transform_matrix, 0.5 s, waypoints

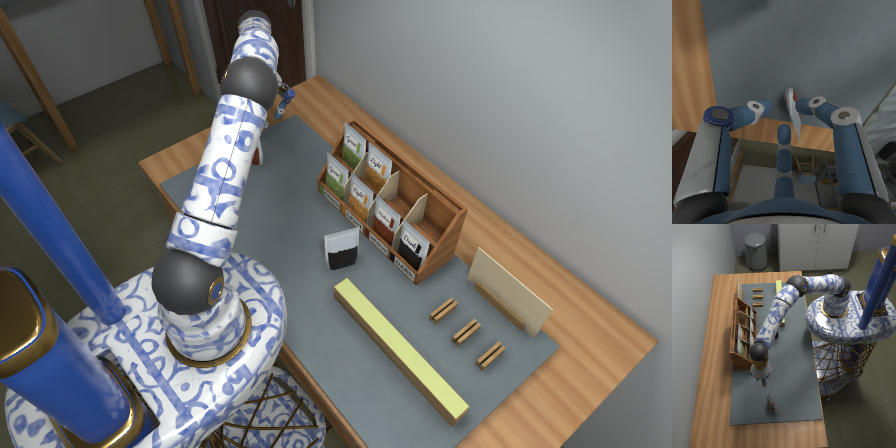R 507 396 198, 1 0 -100, -93 38 -1, 32, tips 0 -24 146, 21 12 147, -20 12 146. Base. Camera -55 -486 1078, 41 45 -79, 74 -67 0
matrix: -0.376 -0.926 0.008 0.507 -0.926 0.376 0.000 0.396 -0.003 -0.007 -1.000 0.198; gripper: 0.032; thumb: 0.000 -0.024 0.146; index: 0.021 0.012 0.147; middle: -0.020 0.012 0.146
base: 0.000 0.000 0.000

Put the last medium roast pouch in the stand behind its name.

matrix: 0.206 -0.979 0.005 0.479 -0.979 -0.206 0.007 0.446 -0.006 -0.006 -1.000 0.176; thumb: 0.000 -0.025 0.146; index: 0.020 0.012 0.147
